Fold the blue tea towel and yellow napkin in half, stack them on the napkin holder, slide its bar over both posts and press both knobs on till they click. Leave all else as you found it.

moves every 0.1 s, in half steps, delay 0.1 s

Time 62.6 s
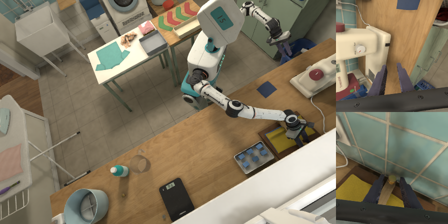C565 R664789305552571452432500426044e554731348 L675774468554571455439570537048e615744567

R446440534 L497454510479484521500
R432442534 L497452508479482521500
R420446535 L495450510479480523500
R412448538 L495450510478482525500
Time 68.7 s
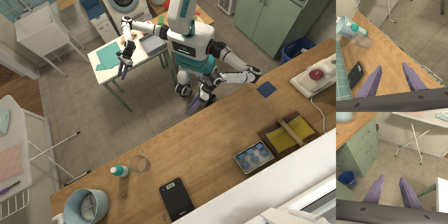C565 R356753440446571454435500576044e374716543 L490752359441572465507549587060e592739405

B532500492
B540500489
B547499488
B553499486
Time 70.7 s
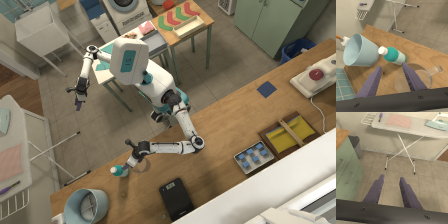C565 R271753381438571467453500588044e311716478 L386753274435573478526548584060e495739298

L500498502 B510500497
hold
hold
hold
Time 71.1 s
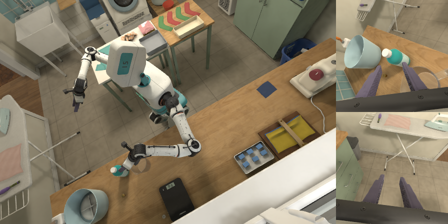C565 R269753380437571467453500588044e310716477 L383752273435573478526548584060e493739296

hold
hold
L497508488504498502500
L494518474508494503500
L489524451516490505500
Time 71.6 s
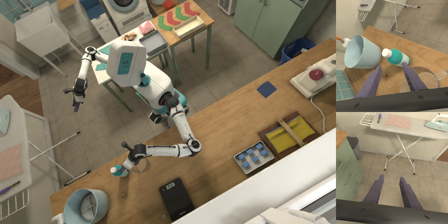C565 R269753380437571467453500588044e310716477 L383754271434572479524547585060e493740296

L484522431524486506500
L481514417529482508500
L478506411529480508500
L480512411529480508500
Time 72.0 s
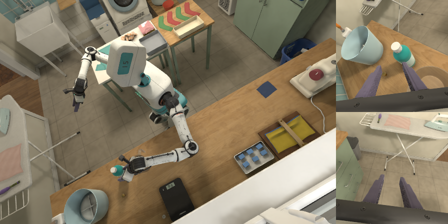C565 R269753380437571467453500588044e310716477 L379758255433572485512531594060e484742293

L480528415528482506500
L483552423524484506500
L484574435520484505500
L489590449516486505500e474524496
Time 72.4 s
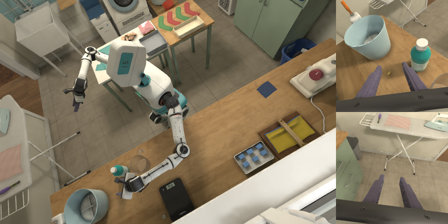C565 R269753380437571467453500588044e310716477 L376764239431572491501513599060e475743291

L491598460512490503500
L494600470508494501500
L495592478506494502500
L497570486
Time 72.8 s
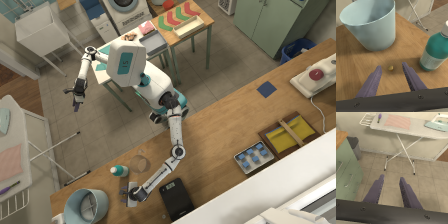C565 R269753380437571467453500588044e310716477 L374787230430571494493501600060e468752291

L499544490502498500500
L498520496
hold
hold
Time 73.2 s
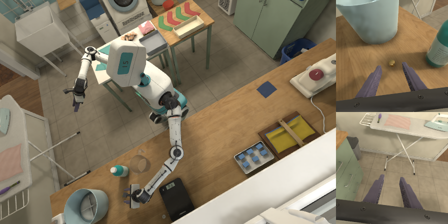C565 R269753380437571467453500588044e310716477 L373795228430571494492500600060e467754291

hold
hold
L496504498
L488510497
L478522497
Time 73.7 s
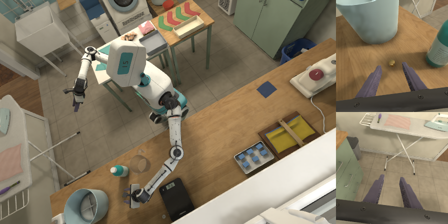C565 R269753380437571467453500588044e310716477 L373796228430571494491500600060e465755291

L470530498
L468532496500498500500
L470530496
L478524497
